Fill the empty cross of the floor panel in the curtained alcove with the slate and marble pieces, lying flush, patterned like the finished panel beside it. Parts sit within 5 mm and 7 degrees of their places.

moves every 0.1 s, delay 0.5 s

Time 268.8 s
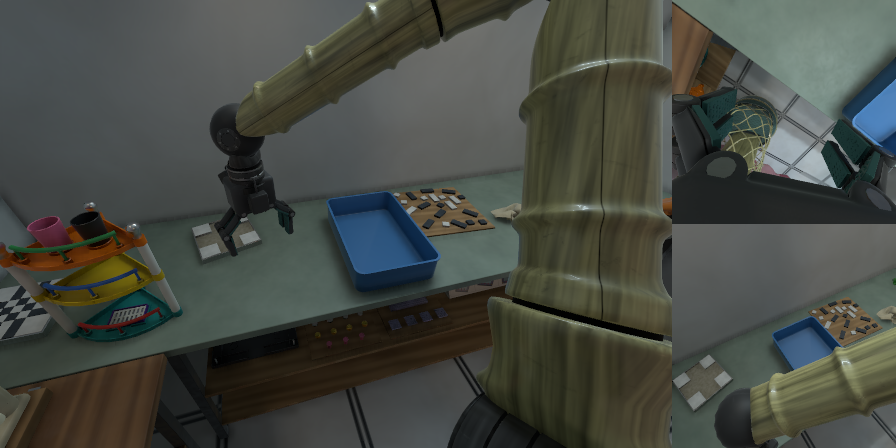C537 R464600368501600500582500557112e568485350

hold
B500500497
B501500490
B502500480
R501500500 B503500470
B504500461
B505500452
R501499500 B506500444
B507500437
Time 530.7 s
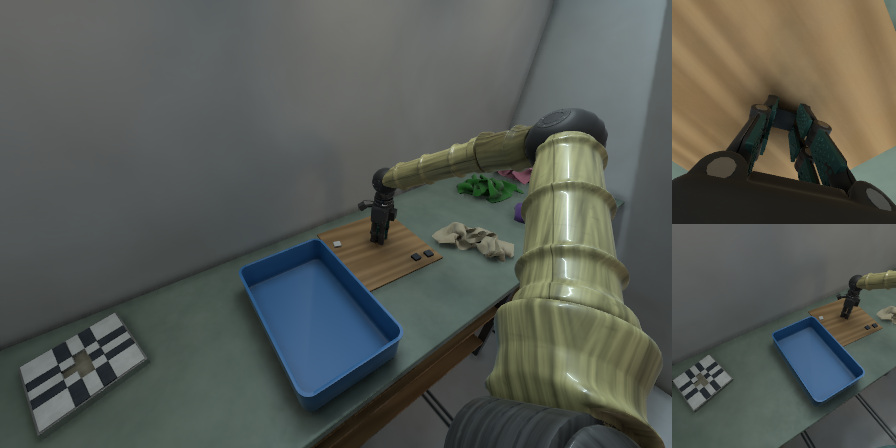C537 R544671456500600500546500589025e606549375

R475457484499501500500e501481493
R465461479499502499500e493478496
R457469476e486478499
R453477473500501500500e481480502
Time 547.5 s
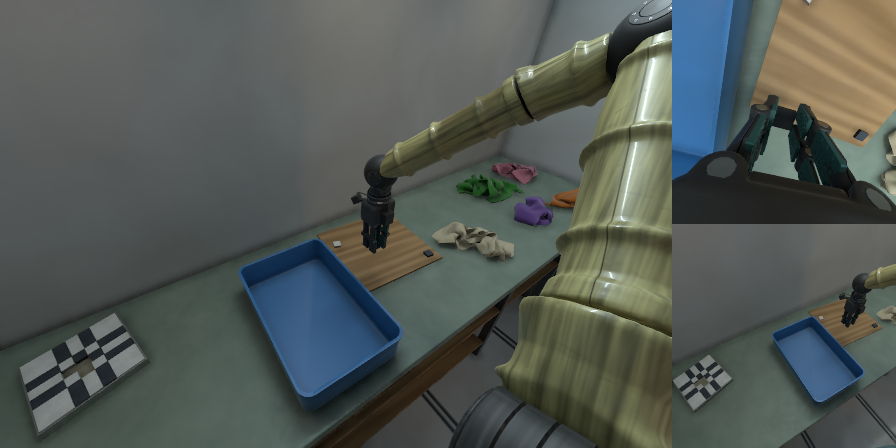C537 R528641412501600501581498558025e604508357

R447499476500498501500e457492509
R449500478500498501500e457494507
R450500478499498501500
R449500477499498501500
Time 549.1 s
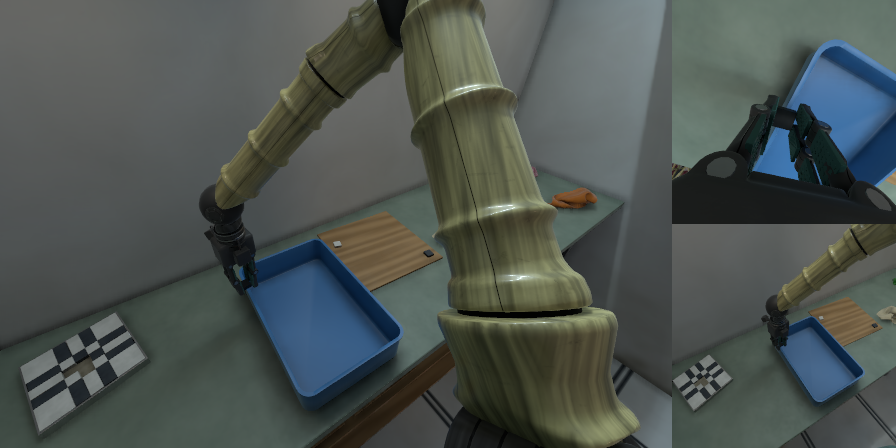C537 R443640373501600500574499568025e531498363

R449502477500498501500e459511490
R450503478500498501500e459513489
R451505477500498500500e459515488
R450507477500498501500e459517487
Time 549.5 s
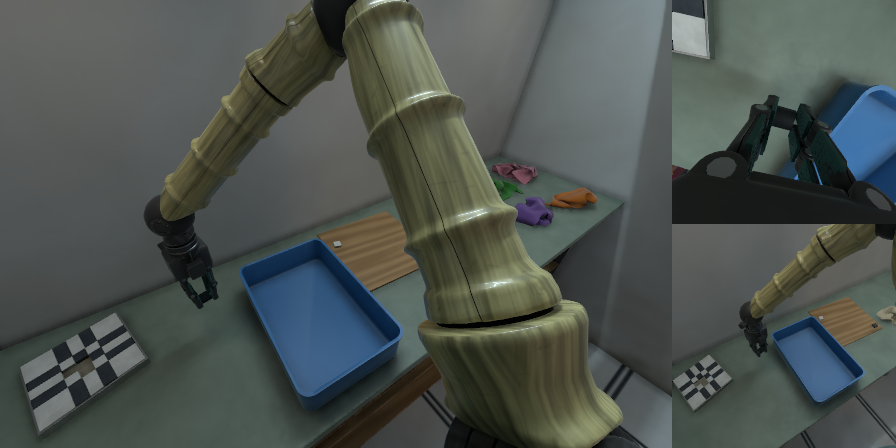C537 R418640362501600500571499570025e507501359

R450509478500498501500e460519486
R451511477500498501500e460522486
R452514478500498501500e460524486
R453518479500498501500e461527485
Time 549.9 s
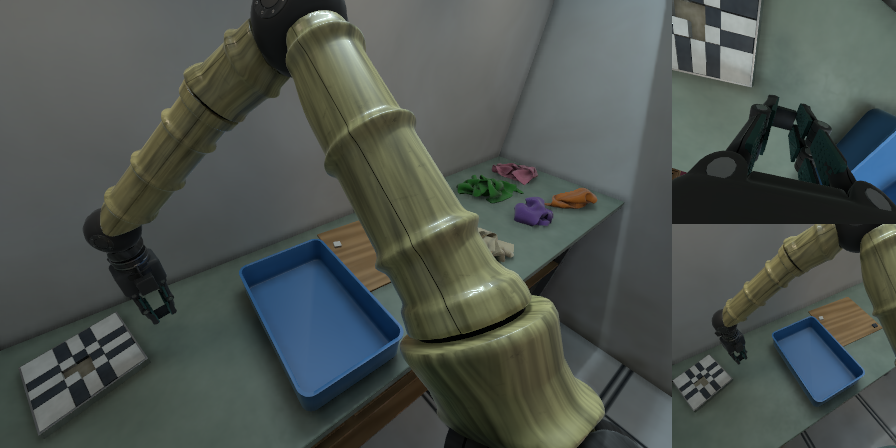C537 R396642352501600500569499572025e488507354

R458524482501498501500e463530486
R465528485501498501500
R475529489
R485528494500499501500
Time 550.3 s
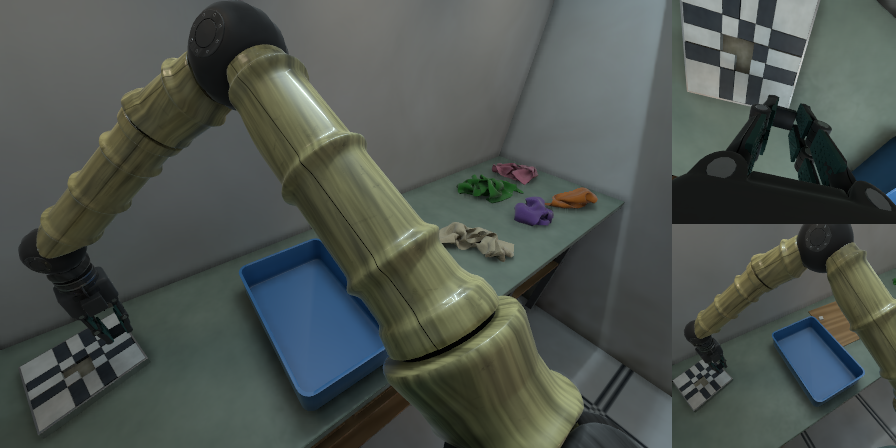C537 R377646343501600500567500574025e475514349

R493521498
R498515500500499500500
R500509500
R500505500
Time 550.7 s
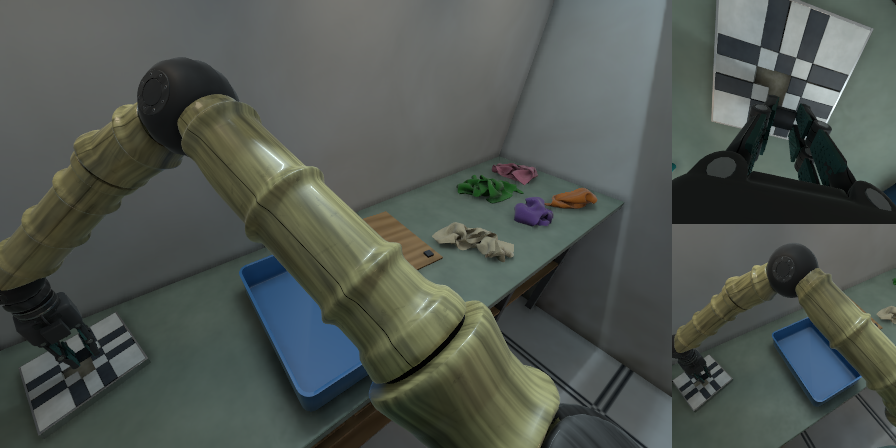C537 R359658335501600500565500576025e456529342

hold
hold
hold
hold
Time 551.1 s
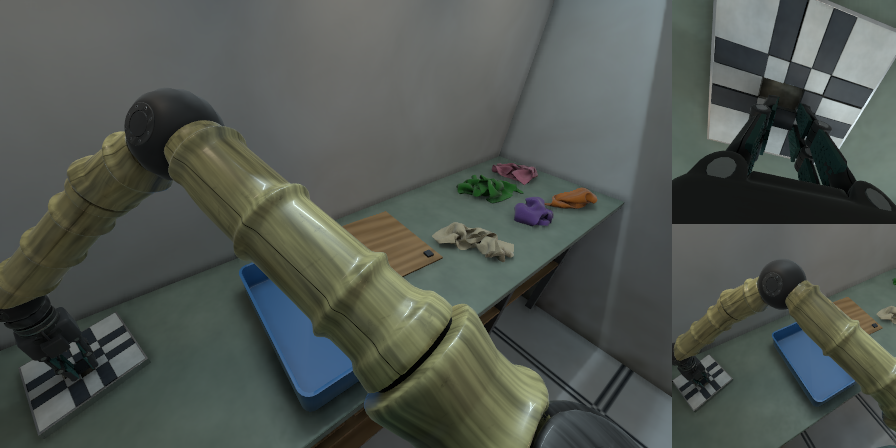C537 R357665334501600500564500577025e453535341

R500501500
R500503500
R501504500
R501504500
R501503499
Re502501502
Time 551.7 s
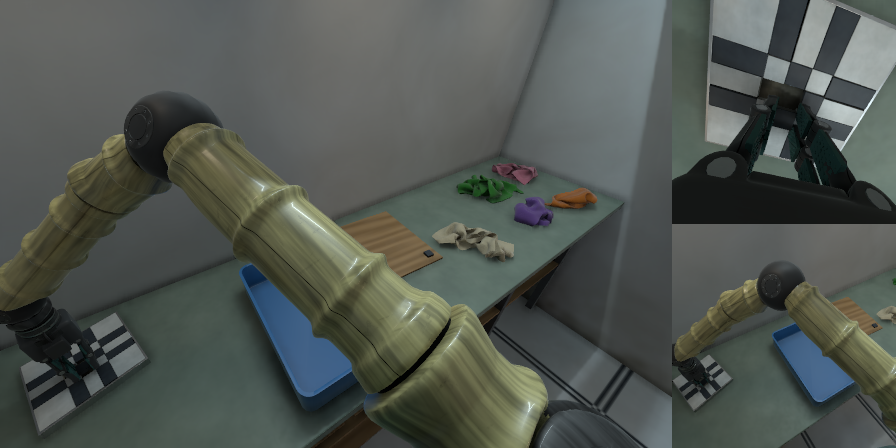C537 R357666334500600500564500577025e453535341

R501500499
R501501499
hold
hold
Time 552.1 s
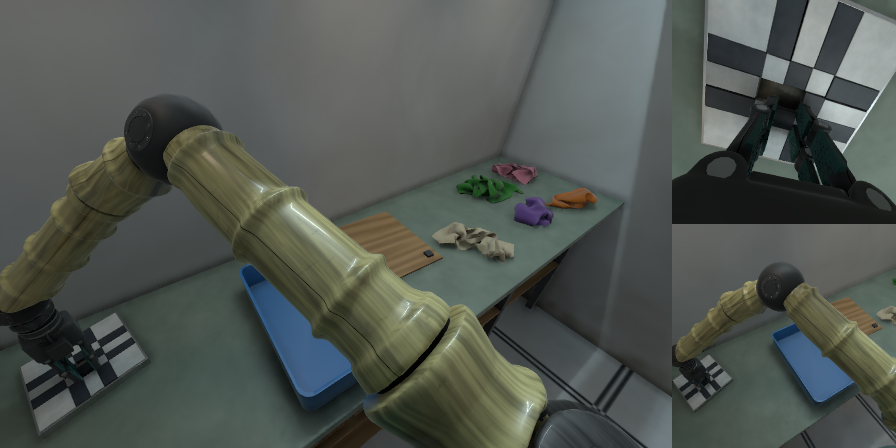C537 R357668334501600500564500577025e452536341

R500500500500500500510
hold
R500499500
R500497500
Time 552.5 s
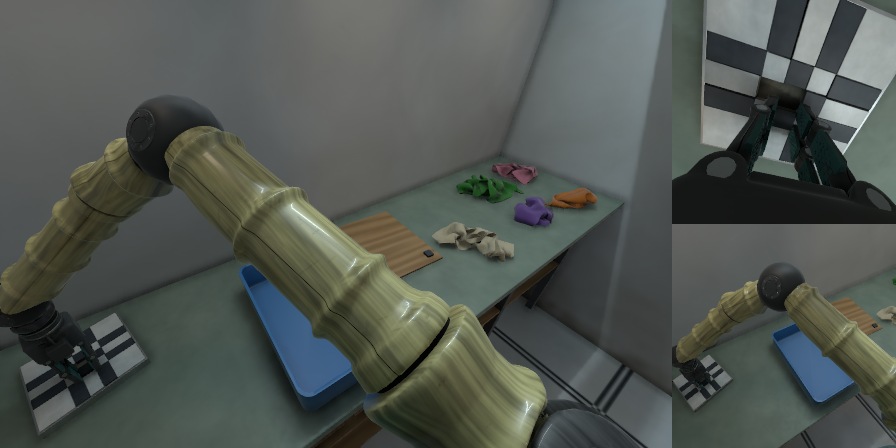C537 R358668334500600500564500577025e452536342

R500493500
R501489500
R504482501500498500500
R509474504500496500500e516481506
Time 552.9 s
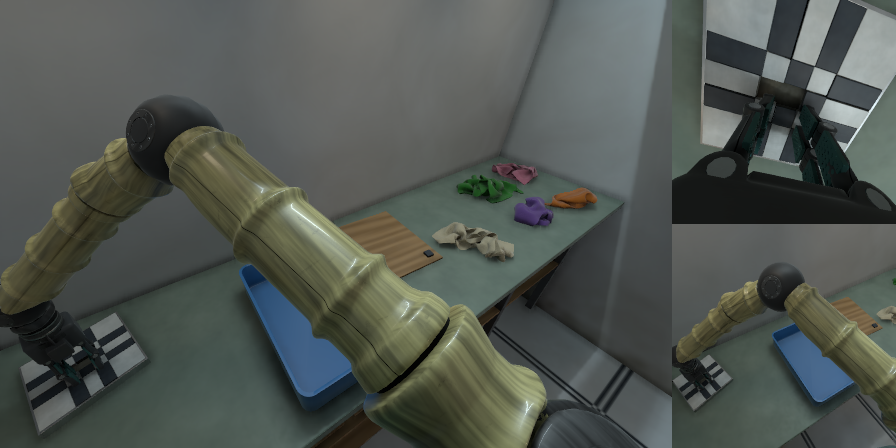C537 R358668334500600500564500577035e452536342

R519469509500495500500e523475510
R531468514500494500500e532471515
R539470517500494500500e538471518
R544476519500494500500e541474519
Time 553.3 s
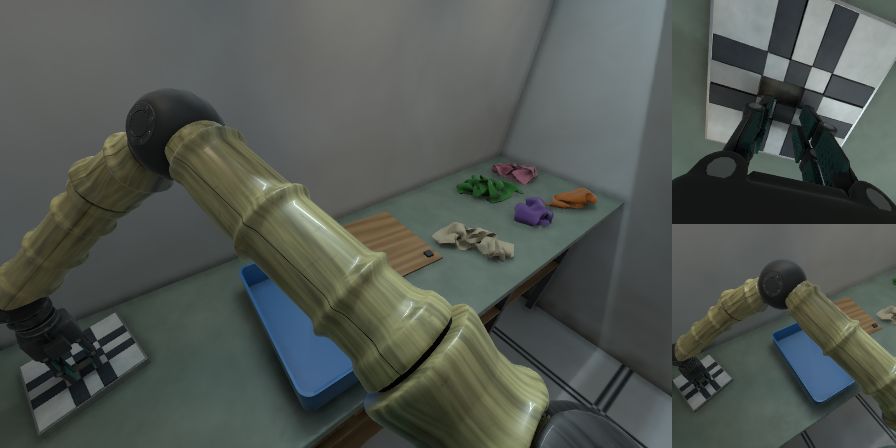C537 R358664334500600500564500577035e453534342

R546482521500493500500e542477520
R548486522500493499500e542481520
R549489522500493499500e543484519
R549492522500493499500e544486517
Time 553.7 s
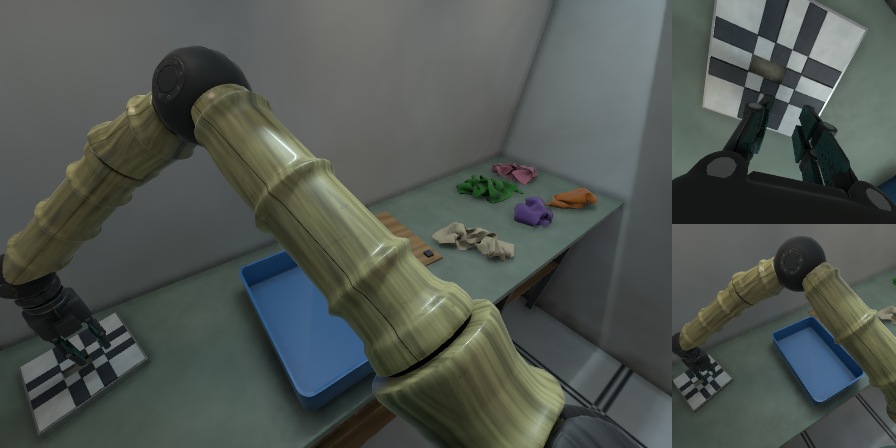C537 R370650340500600500557500582035e467521348

R549493523500493499500e544489517
R550495523500494499500e545490516
R550496523500494499500e545492515
R549497522500493499500e545494514
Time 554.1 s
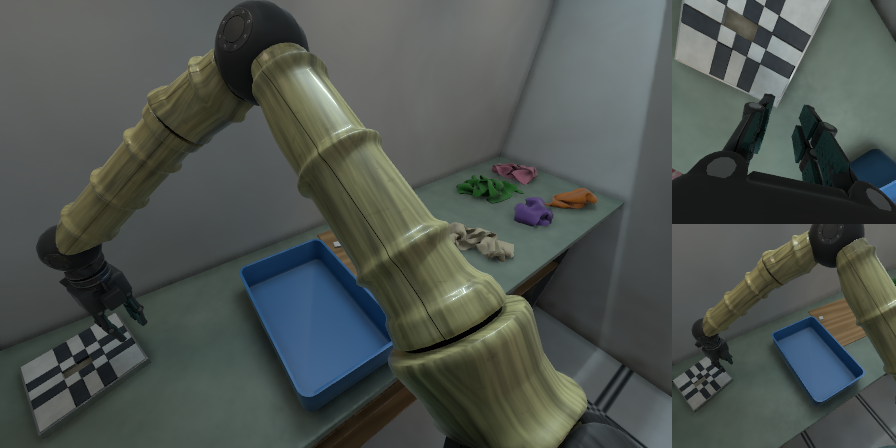C537 R388644348499600500549500587035e481513354

R549498522500493499500e547496513
R549499523500494499500e547498512
R549499523500494499500e547499510
R550500523500493499500e548500509
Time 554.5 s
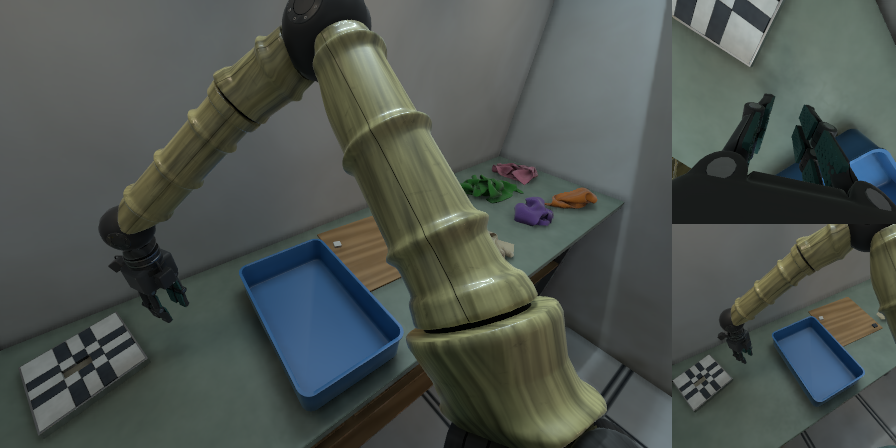C537 R410641358499600500540500592035e501508361

R549500521500493500500e549502507
R549499522500494500500e550503506
R550500522500494499500e550504504
R549500522500493499500e549506502
